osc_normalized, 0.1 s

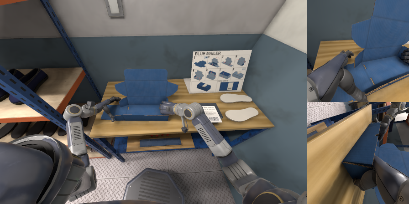R 525 -2 23, 67 2 -74, -12 99 -7, 14, tips 14 33 124, 21 62 125, 4 60 125, -13 58 122, -28 58 109. L 455 306 37, 12 -69 -71, -99 -13 -4, 96, tips 17 36 106, 21 -130 107, 4 -131 108, -13 -131 104, -31 -124 84. Base. Camera 106 14 589, 63 11 -77, 17 -99 0

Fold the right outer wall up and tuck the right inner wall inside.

[0.000, 0.000, 0.000, 0.000, 0.000, 0.000, 1.00, 0.000, 0.000, 0.000, 0.000, 0.000, 0.000, 0.000, 0.000, 0.000, 0.000, 0.000, 0.000, 0.000, 0.000, 0.000, 0.000, 0.000, 0.000, 0.000, 0.000, 0.000, -1.00, -0.009, 0.003, -0.002, 0.000, 0.000, 0.000, 0.000, 0.000, 0.000, 0.000, 0.000, 0.000, 0.000, 0.000, 0.000, 0.000, 0.000, 0.000]
